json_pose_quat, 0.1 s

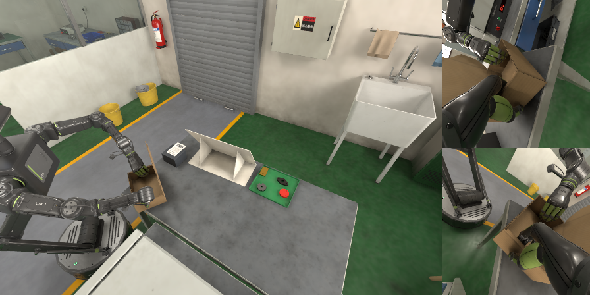R 578 -260 839, 2 -2 -100, -39 92 -3, 4, tips 17 38 124, 20 58 125, 5 55 125, -12 51 121, -28 54 110. L 562 -23 835, 35 0 -94, -11 99 -4, 5, tips 16 -38 123, 21 -57 125, 4 -58 124, -12 -66 121, -27 -62 110. Base. Camera 838 -955 1825, 18 70 -69, 96 -27 -3
{"right": {"position": [0.578, -0.260, 0.839], "rotation": [0.007, -0.199, 0.980, -0.013], "gripper": 0.004, "thumb": [0.017, 0.038, 0.124], "index": [0.020, 0.058, 0.125], "middle": [0.005, 0.055, 0.125], "ring": [-0.012, 0.051, 0.121], "little": [-0.028, 0.054, 0.110]}, "left": {"position": [0.562, -0.023, 0.835], "rotation": [0.178, -0.057, 0.982, -0.012], "gripper": 0.005, "thumb": [0.016, -0.038, 0.123], "index": [0.021, -0.057, 0.125], "middle": [0.004, -0.058, 0.124], "ring": [-0.012, -0.066, 0.121], "little": [-0.027, -0.062, 0.110]}, "base": [0.000, 0.000, 0.000]}

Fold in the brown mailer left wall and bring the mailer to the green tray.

{"right": {"rotation": [0.007, -0.198, 0.980, -0.013], "gripper": 0.000, "thumb": [0.018, 0.060, 0.115], "index": [0.020, 0.047, 0.121], "middle": [0.005, 0.049, 0.123], "ring": [-0.012, 0.050, 0.120]}, "left": {"position": [0.561, -0.024, 0.836], "rotation": [0.177, -0.057, 0.982, -0.012], "gripper": 0.000, "thumb": [0.016, -0.051, 0.118], "index": [0.020, -0.049, 0.122], "middle": [0.004, -0.055, 0.123], "ring": [-0.012, -0.065, 0.121], "little": [-0.027, -0.061, 0.109]}}
